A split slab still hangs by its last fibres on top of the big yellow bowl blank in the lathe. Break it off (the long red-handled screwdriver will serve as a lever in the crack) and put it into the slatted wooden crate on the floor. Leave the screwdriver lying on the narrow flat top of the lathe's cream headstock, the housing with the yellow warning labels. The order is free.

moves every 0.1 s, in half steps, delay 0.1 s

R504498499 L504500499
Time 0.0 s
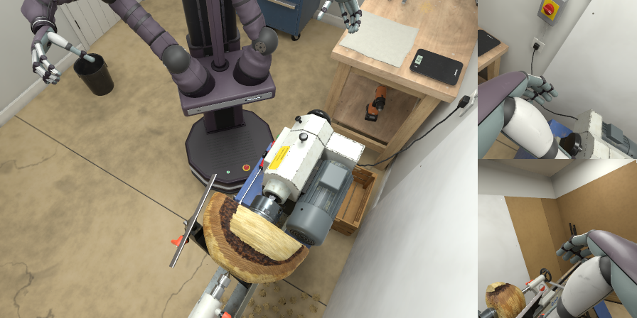C561 R379663415575543450468457415114t515476637i521609641m504609641r487610636l472611618e367690544 L573677469481549415406466501114t515524637i521391641m504391641r487390636l472389618e481670558

R504494499 L502496500
R504480499e500482500 L502482500e500482500
R502462500e500464500 L502464500e500464500
R502448500e500448500 L504450499e500450500
R502446500e500446500 L504448499e500446500
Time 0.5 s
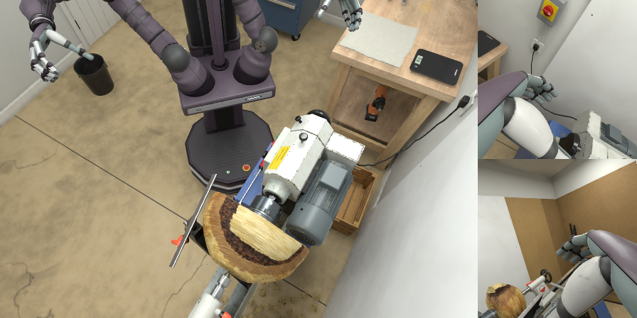C561 R379658415575543450468457416114t515476637i521609641m504609641r487610636l472611618e367685544 L573673469481549415406466501114t515524637i521391641m504391641r487390636l472389618e481665558

R504456497e500452500 L504456499e500450500
R504472497e498470500 L504472499e500468500
hold
hold
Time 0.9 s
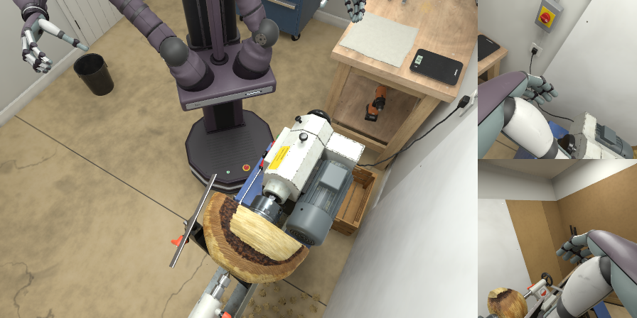C561 R379652415575543450468457415114t515476637i521609641m504609641r487610636l472611618e367679544 L574666470482549415406466501114t515524637i521391641m504391641r487390636l472389618e481659558

hold
L489506476496510501500t500492502i500509500m500509500r500509500l501506503
L476516450490520500500t500489502i500512500m500512500r500512500l501510503
L460526420485532499500t500489501i500512500m500512500r500512500l500510502
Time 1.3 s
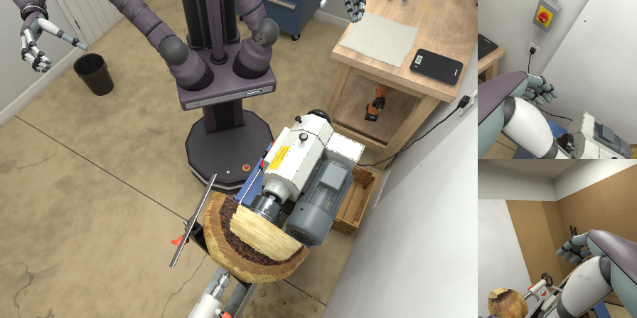C561 R379651415575543450468457416114t515476637i521609641m504609641r487610636l472611618e367679544 L571667466477547415406466506103t515517639i521399641m504399640r487398636l473395621e483659559

L451530406482538499500t500487500i500512500m500512500r500512500l500511499
L438534398480542500500t500487500i500512500m500512500r500512500l500510499
L427538398479542498500t500487500i500512500m500512500r500512500l500511500
L418540402481542498500t500488500i500512500m500512500r500512500l500512500
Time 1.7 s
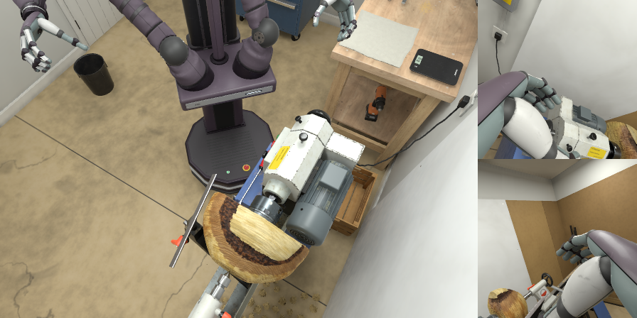C561 R379651415575543450468457415114t515476637i521609641m504609641r487610636l472611618e367679544 L560672450457538418411469532071t515501640i521414641m504414641r488414636l473410621e494657566

L409544408485540495500t500489500i500512500m500512500r500512500l500512500
L400548415487538494500t500497501i500502500m500501500r500505500l500506500
L396550424488536492500t501486499i500507499m500502499r500503500l500504500
L392554435490534492500t500502500i500503500m500503500r500502500l500503500
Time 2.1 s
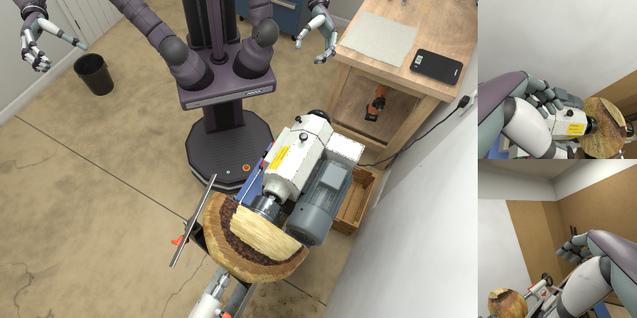C561 R379651415575543450468457415114t515476637i521609641m504609641r487610636l472611618e367679544 L542679435440533427420475554052t515490640i521424640m504422640r488423636l473421621e509655569

L387556444492532489500t500501499
L385560453491532487500t500502500i500502500m500501500
L383562462493532485500t501482498i500510498m500504499
L383564472495530483500t500497500i500502500m500502500
